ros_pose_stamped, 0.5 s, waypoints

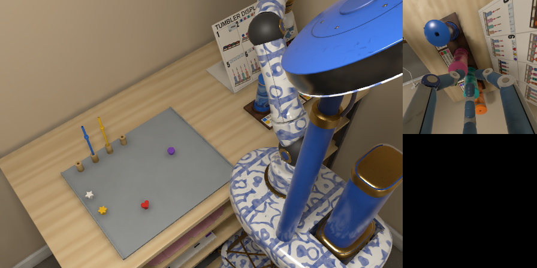R 445 -326 1120, 2 -3 -100, 61 -79 4, 20, tips 0 -18 146, 15 9 147, -15 9 147. Base. Camera -294 634 2084, 48 -38 -79, -64 -77 -2
pose: {position: {x: 0.4452, y: -0.3262, z: 1.1200}, orientation: {x: 0.945, y: 0.325, z: 0.005, w: 0.019}}
gripper: {position: 0.0198}
thumb: {thumb_x: 0.0000, thumb_y: -0.0180, thumb_z: 0.1464}
index: {index_x: 0.0154, index_y: 0.0090, index_z: 0.1467}
middle: {middle_x: -0.0154, middle_y: 0.0092, middle_z: 0.1469}
base: {forward: 0.0000, left: 0.0000, turn_left: 0.000}

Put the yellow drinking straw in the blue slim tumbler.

pose: {position: {x: 0.5082, y: -0.1376, z: 1.1079}, orientation: {x: 0.946, y: 0.325, z: 0.004, w: 0.007}}
gripper: {position: 0.0197}
thumb: {thumb_x: 0.0000, thumb_y: -0.0181, thumb_z: 0.1464}
index: {index_x: 0.0155, index_y: 0.0086, index_z: 0.1461}
middle: {middle_x: -0.0145, middle_y: 0.0084, middle_z: 0.1463}
